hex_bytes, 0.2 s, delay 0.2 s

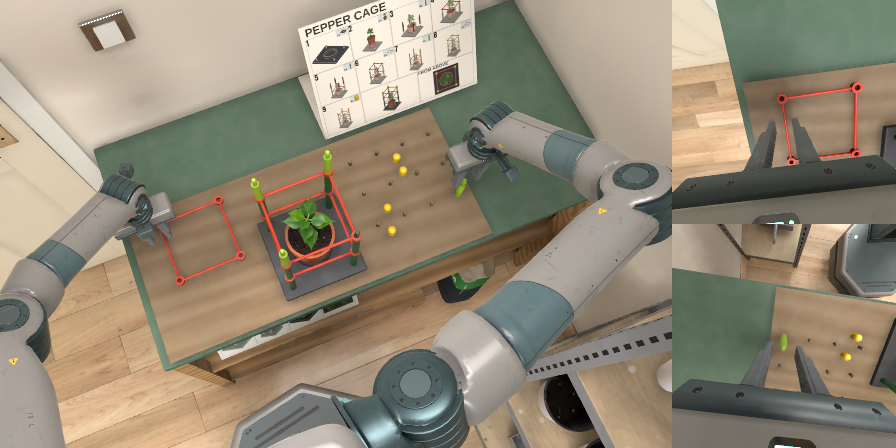R 294 1311 530, 0 100 0, -93 0 -38, 41. L -402 1367 409, 0 100 0, 92 0 40, 30. Base. Camera 1428, 0 95 30, 100 0 0

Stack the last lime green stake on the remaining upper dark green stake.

8057F98C6800800800AEB800800800800800800C4B800800800
